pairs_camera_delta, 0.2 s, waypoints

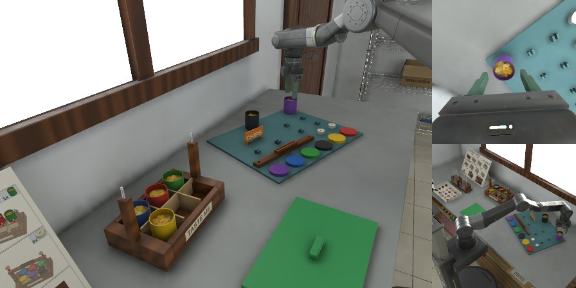R 319 -218 1256, 5 88 47, 12 47 -88, 72. Base. Camera 526, -5 -88 -48

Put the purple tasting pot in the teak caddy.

position x=+2 y=+11 z=+6 rotation rx=+0.5 ry=+0.4 rz=-0.1 | base forward=+0 left=+1 turn_left=+0.0
